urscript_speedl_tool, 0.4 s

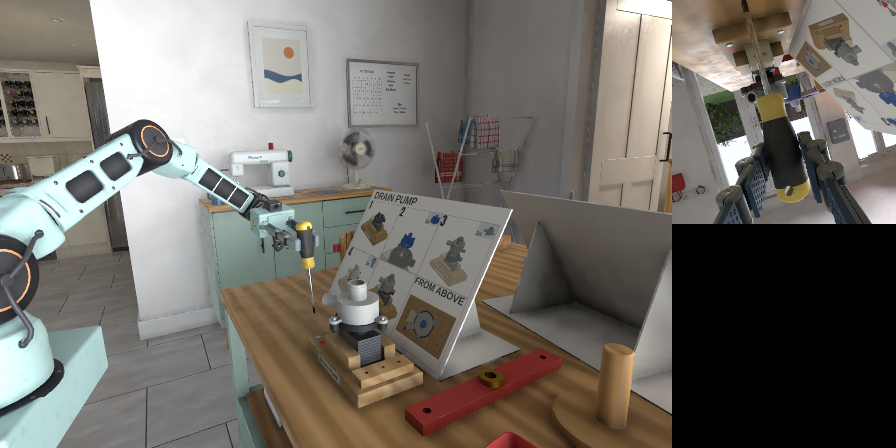R -80 192 783, 56 16 -81, 83 -2 56, 32. Base. Camera 374, -1 20 98, 100 4 0

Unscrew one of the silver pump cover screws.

speedl(in_tool([0.044, -0.001, 0.006, -0.04, -0.12, -0.01]), a=5)
rq_move(255)
set_base([0.000, 0.000, 0.000])
